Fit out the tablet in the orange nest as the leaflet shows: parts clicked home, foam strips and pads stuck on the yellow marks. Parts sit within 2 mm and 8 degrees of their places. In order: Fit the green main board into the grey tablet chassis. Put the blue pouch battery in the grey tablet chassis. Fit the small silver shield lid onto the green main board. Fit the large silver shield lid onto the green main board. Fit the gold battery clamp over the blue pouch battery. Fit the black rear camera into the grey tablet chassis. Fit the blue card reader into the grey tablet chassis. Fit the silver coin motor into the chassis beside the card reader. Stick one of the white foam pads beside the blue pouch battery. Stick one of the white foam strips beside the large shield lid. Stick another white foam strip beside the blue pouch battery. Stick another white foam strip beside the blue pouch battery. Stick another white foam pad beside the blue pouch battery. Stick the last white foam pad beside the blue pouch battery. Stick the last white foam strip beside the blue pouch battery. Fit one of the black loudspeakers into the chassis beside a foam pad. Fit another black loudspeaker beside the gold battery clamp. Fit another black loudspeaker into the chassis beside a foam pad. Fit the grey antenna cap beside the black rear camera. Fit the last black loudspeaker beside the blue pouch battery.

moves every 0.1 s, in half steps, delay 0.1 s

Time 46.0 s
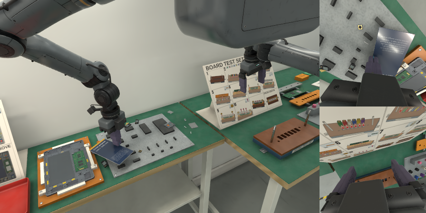C530 R598610469518598510589480542094e629566384 L446639414501600500442500418000e409521371

L395500466500544500500
L394504467500542500500
L396512467500536500500
L403520469501530502500
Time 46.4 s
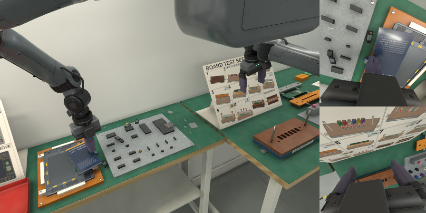C530 R598610469518598510589480542094e630565384 L423640407501600499419500442000e406514361

L425524477500518503500
L453524485
L479516494500500500500
L493504498
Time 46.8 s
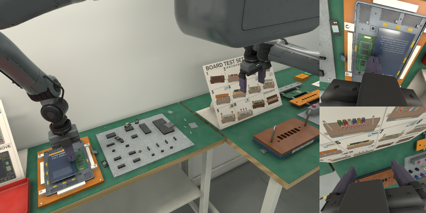C530 R598610469518598510589480542094e630565384 L406645402500600499411500454000e406514358

hold
hold
L497502503500500506500
L494504502499500508500
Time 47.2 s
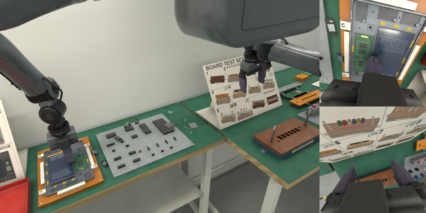C530 R598610469518598510589480542094e630565384 L405646401501600499411500454000e406515358

L496506501
L498506501
L503504500
L509502498
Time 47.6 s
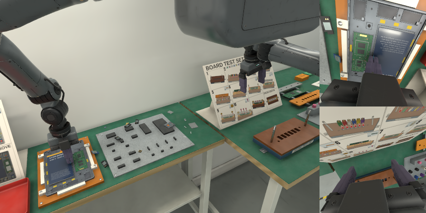C530 R598610469518598510589480542094e630565384 L405647402497600499411497454000e406516360

L509500495
L507500496
hold
hold
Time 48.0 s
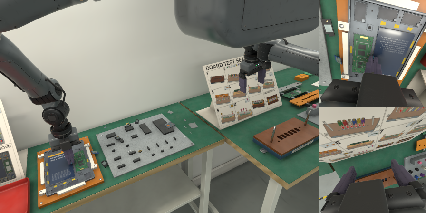C530 R598610469518598510589480542094e630565384 L406647401497600499411497454000e406516359

L506502500499500496500
L504504502499500493500
L504502502499500493500
L504502502499500496513
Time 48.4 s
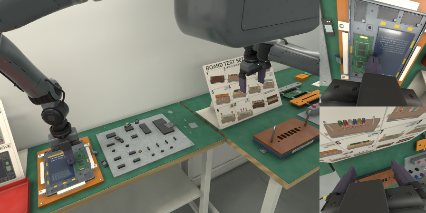C530 R598610469518598510589480542094e630565384 L406647401499600499411498454000e406516360

hold
hold
hold
L499500498
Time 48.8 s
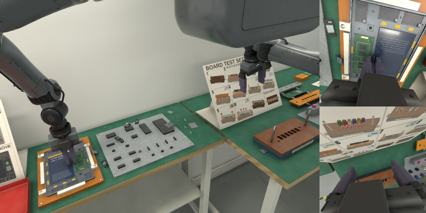C530 R598610469518598510589480542094e630565384 L406648401500600499411500454013e406516360

L499504498
L500508500
hold
hold
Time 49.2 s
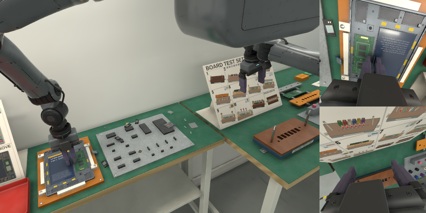C530 R598610469518598510589480542094e630565384 L406648401500600498411499454013e406516360

L500484500
L505464503500498500525e493476488
L520462517500486500500e493476495
L541474539500472500500
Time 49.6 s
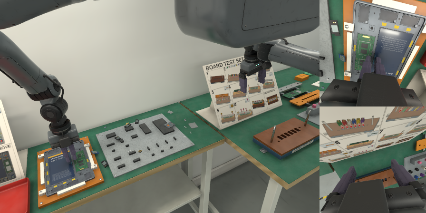C530 R598610469518598510589480542094e630565384 L407643402500600498412499452013e406514359

L566484562500460500500
L583492577500450500500
L591496583500444500500
L591498583500444500500
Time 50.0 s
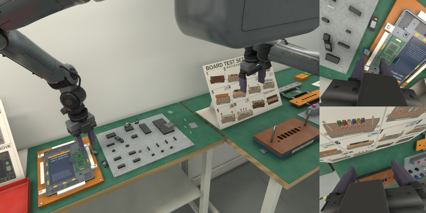C530 R598610469518598510589479542094e630566384 L422640416501600499433500426038e407516365

L591500583500444500500e529532578
L589500584500444500500e536532580
L589500584500444500500e542536577
L588502583500444500500e548538575
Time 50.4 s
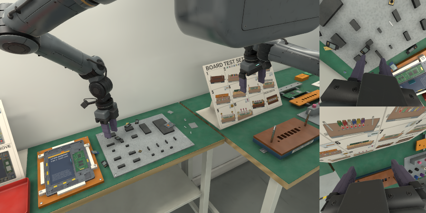C530 R598610469518598510589479542094e630565384 L442640435501600499470500405038e413523382

L589500584501444502500e555536574
L591500583501444502500e563534575
L591500583500444500500
L589500584500444500500
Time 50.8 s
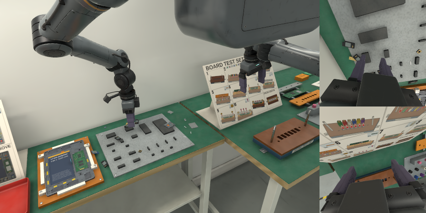C530 R598610469518598510589479542094e630566384 L465640455501600500517500402038e429533402

L589498584500444500500
L591500583500444500500
L590502581500446500500
L587504581500448503500
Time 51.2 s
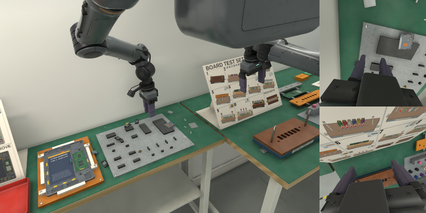C530 R598610469518598510589479542094e630566384 L482640472501600500552500415038e444537414

L574508569501462502500
L558514553500478500500e601490543
L547516547500484500500e613484538
L539512543501490502500e609488523
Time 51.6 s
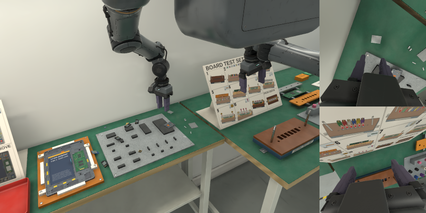C530 R598610469518598510589479542094e630566384 L497642485500600499572499431038e469538425

L525510526e586492512
L510508512e566492507
L512506511503502500500
L523508518507504499500e516506494
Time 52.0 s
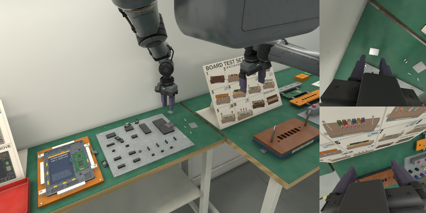C530 R598610469518598510589480542094e630566384 L502644491500600500574500433038e489536429

L520508517e490518488
L497508503496496501500e481522487
L489504496e485516492
L494500500498498501500e492506496
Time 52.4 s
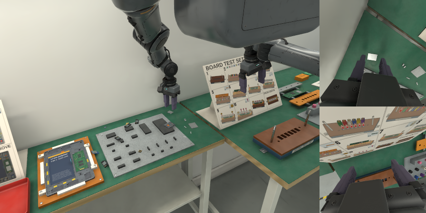C530 R598610469518598510589480542094e630565384 L505646492501600500575500433038e490538428

Le499502498
hold
hold
Le485518489
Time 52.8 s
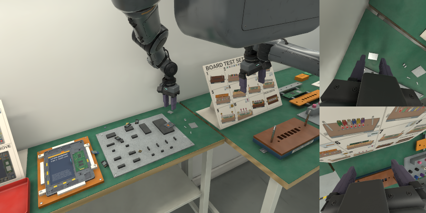C530 R598610469518598510589480542094e630565384 L505646493500600500575500433038e489539427

Le475536477
L499502498e479542468
Le487540466
Le496540467
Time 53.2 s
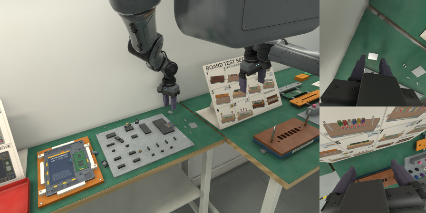C530 R598610469518598510589480542094e630566384 L505646493500600500575500433038e486545423

Le501538467
Le507536468
Le513530468
L500510500e514516483
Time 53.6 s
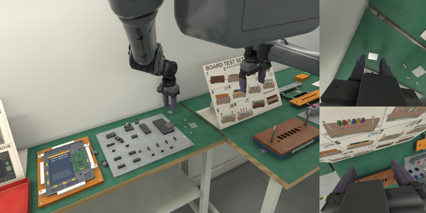C530 R598610469518598510589480542094e630566384 L505646493500600500575500433038e486553416

L502524499500502500500e511498504
L500530500
L501524502
L503518500
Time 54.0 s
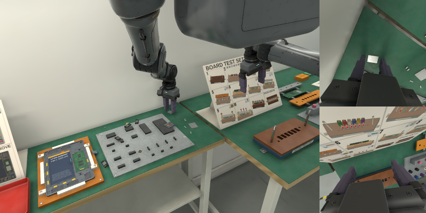C530 R598610469518598510589480542094e630566384 L504651492500600500574500433038e488553416

R500500500 L500514500
L498508501e503488510
Le502490509
hold
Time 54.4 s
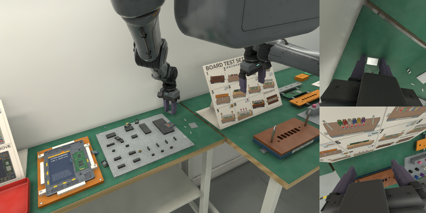C530 R598610469518598510589480542094e630566384 L505653492500600500574500433037e490551418

hold
L500502500
L500500500500500500485
hold
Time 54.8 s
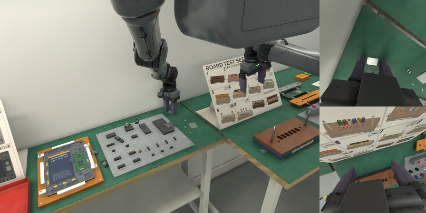C530 R598610469518598510589480542094e630566384 L505653492500600500574500433038e490551418

hold
hold
hold
hold
L500498500
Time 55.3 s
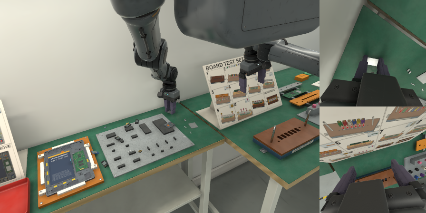C530 R598610469518598510589480542094e630566384 L505653493500600500574500433028e490551418

L500490500
L500482500
L499474498
L499468498
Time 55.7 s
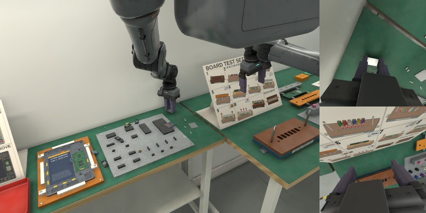C530 R598610469518598510589480542094e630566384 L505649493500600500574500433028e487554415

L500478500
hold
hold
hold
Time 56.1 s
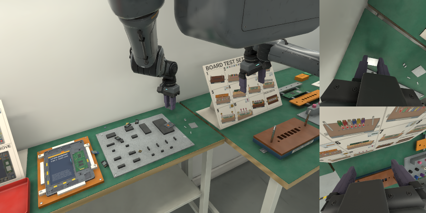C530 R598610469518598510589480542094e630566384 L505646492500600500574500433028e487555414

L480494483500502500500
L458488462500504500500
L434492440500508500500
L421496431500510500500
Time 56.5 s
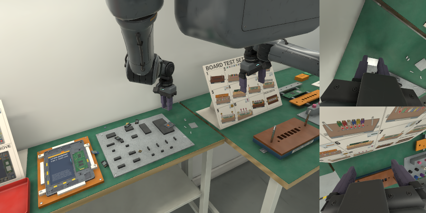C530 R598610469518598510589480542094e630566384 L499644487500600500572500431028e483560408

L413498424498510501500
L411500423498510501500
L411502423498510501500
L413502424498512501500
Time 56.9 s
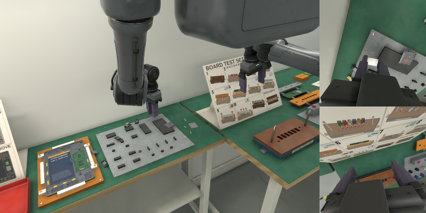C530 R598610469518598510589480542094e629566384 L480643471499600500567501426028e474569391

L413502424498512501500
L413502424498510501500
L414502423498510501500
L416500425500510500500
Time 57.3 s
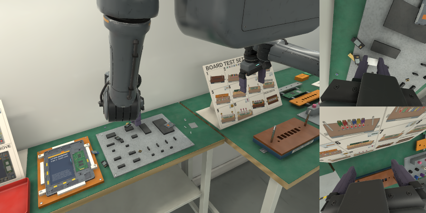C530 R598610469518598510589480542094e629566384 L461644454499600500560501420028e469573377

L415500428500510500500e490506445
L415500428498510501500e510508447
L417502426498510501500e511508451
L416502425500510503500e504506455
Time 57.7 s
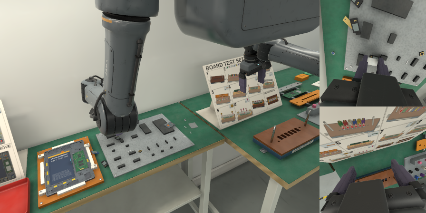C530 R598610469518598510589480542094e630565384 L440644436498600500553501415028e468575362

L413500424500510503500e498502460
L413500424498510501500e494500465
L414504426500508500500e483496467
L419506429500504500500e469492463
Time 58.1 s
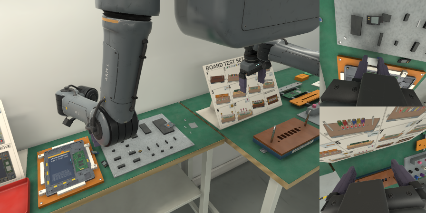C530 R598610469518598510589480542094e630566384 L423644421498600500547501412028e467575356

L434504443e467490467
L455504462e475490477
L480504483500500500500e487496488
Le498500494
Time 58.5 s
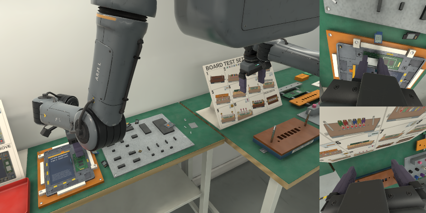C530 R598610469518598510589480542094e630565384 L410645410498600500546502411028e461573350

hold
hold
L500508500503500500500
L500516500
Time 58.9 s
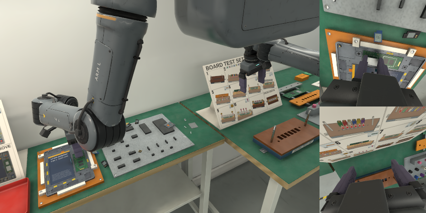C530 R598610469518598510589480542094e630565384 L410645410497600501546502411028e461573350

L500514500503500500500
L501506502502500499510
L500502500500500500505
hold
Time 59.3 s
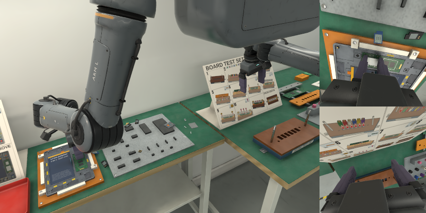C530 R598610469518598510589480542094e630565384 L411648410498600502546503411028e460572347

hold
hold
hold
hold
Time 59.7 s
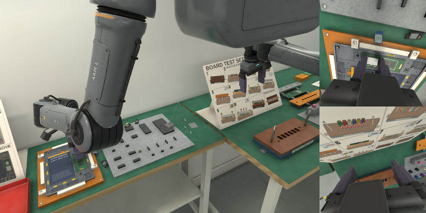C530 R598610469518598510589480542094e630565384 L410648410497600502546503411033e460572347

L500496500
L500492500500500500467
L500492500
hold
hold
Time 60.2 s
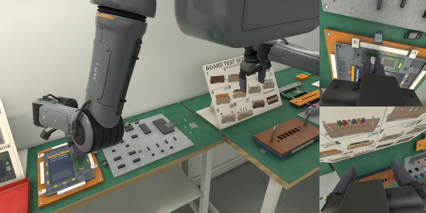C530 R598610469518598510589480542094e630565384 L410647410497600502546503411004e460572348

hold
L500502500497500497500
L500504500495500494500
L498506501
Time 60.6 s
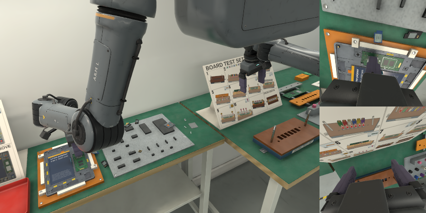C530 R598610469518598510589480542094e630565384 L410647410498600501546502411000e460573349

L499510498
L500514497
L500518497
hold
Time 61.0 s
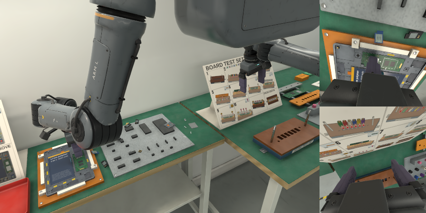C530 R598610469518598510589480542094e630565384 L410648410500600500546500411000e459572350

hold
L505516496
hold
L505514496
L505502496
L509488498500500500540
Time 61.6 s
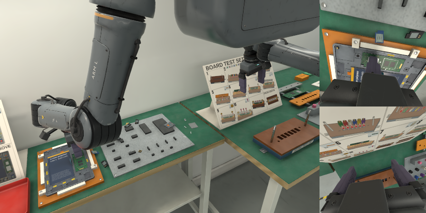C530 R598610469518598510589480542094e630565384 L410648410500600500546500411000e459572350

L528482508500502500540e531512515
L549482521500504500540e560520525
L579490535500504500540e589522525
L603496541500504500537e593518511
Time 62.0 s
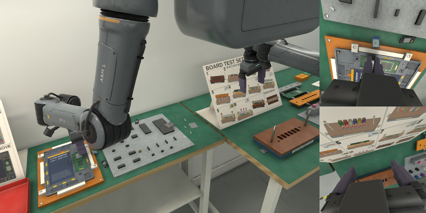C530 R598610469518598510589480542094e630566384 L416645412500600500545500411015e466575353

L610498543500506500500e570510496
L607498543498506501500e544504487
L606500544500506500500
L610502546500506500500
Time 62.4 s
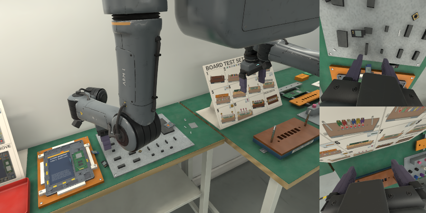C530 R598610469518598510589479542094e630566384 L439644422500600500541500409052e482578354

L611502545500506500500
L608500545500506500500
L607500543502506499500
L608500545502506499500
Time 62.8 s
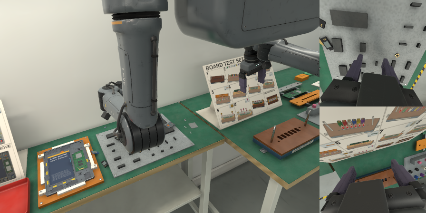C530 R598610469518598510589479542094e630566384 L463644432499600500537500407052e484578352

L608500545
L608500547500504497500
L608500545500506497500
L608500545500506500500
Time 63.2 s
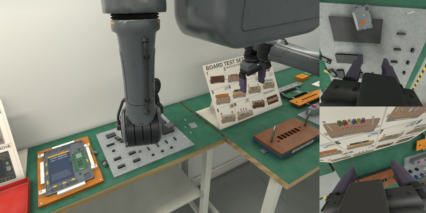C530 R598610469518598510589479542094e630566384 L487644442500600500534500406052e484578357

L608500545500506500500
L608500545502506499500
L611502545502506499500
L604504543
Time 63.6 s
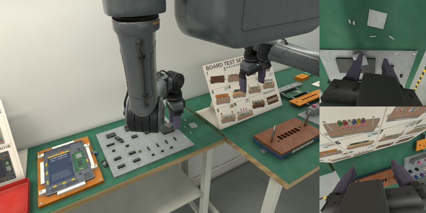C530 R598610469518598510589479542094e630566384 L511644452500600500529500404052e486577370

L581506534
L555506522
L526504509
L508500504
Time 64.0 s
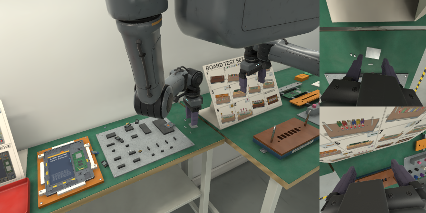C530 R598610469518598510589479542094e630566384 L530646459500600500528500404052e492573382

hold
hold
L500514500
L500528500
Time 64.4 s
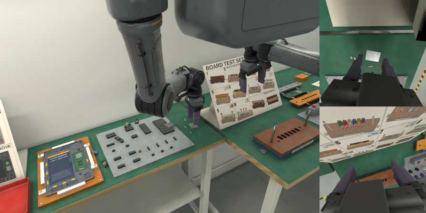C530 R598610469518598510589480542094e630566384 L531646459500600500528500404052e492573382

L500528500
L500522500
L500518500
L500514500
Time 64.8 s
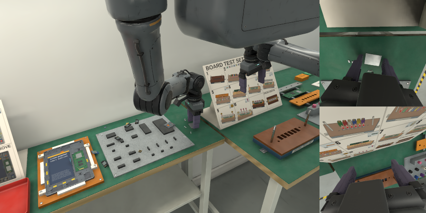C530 R598610469518598510589480542094e630566384 L531651459500600500528500404052e491573384

hold
hold
L500502500
L500500500
L502500499500500500485
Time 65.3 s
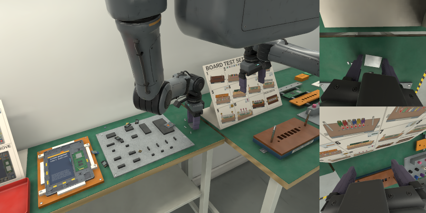C530 R598610469518598510589480542094e630566384 L531653460500600500528500404052e490573385

hold
hold
L500500500
hold
hold
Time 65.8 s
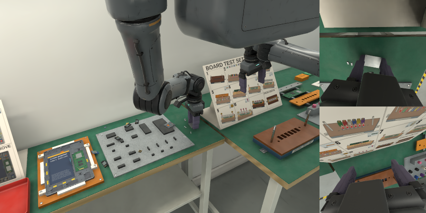C530 R598610469518598510589480542094e630566384 L531653459500600500528500404041e490573385

L500496500
L500486500
L500476500
L500468500
L500474500
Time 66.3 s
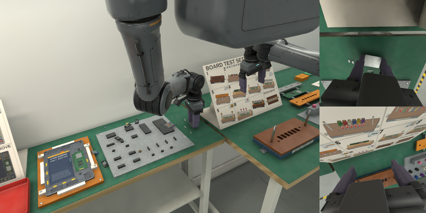C530 R598610469518598510589480542094e630566384 L531650459500600500528500404041e491573384

L500488500
hold
hold
L477490488
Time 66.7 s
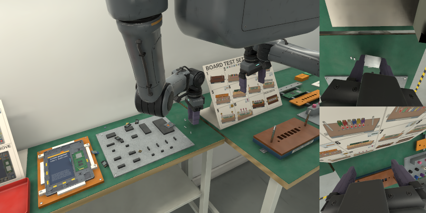C530 R598610469518598510589480542094e630566384 L531646459500600500528500404041e492573383

L450482474500498500500
L421488459500496500500
L405494449498494501500
L395498444500494503500
